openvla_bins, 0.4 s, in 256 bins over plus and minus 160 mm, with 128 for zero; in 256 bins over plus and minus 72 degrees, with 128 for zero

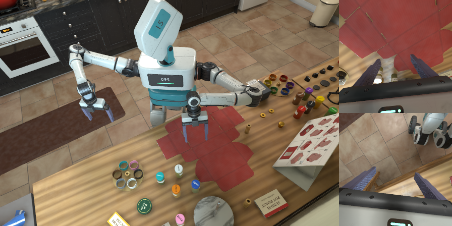R -407 34 1290, 7 60 79, 99 7 -15, 128. L 146 140 1182, 13 81 58, 99 -11 -7, 98. Base. Camera 1166, -7 -60 -80

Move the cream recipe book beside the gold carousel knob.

128 128 128 128 128 128 255 213 155 94 111 125 120 175 128 128 128
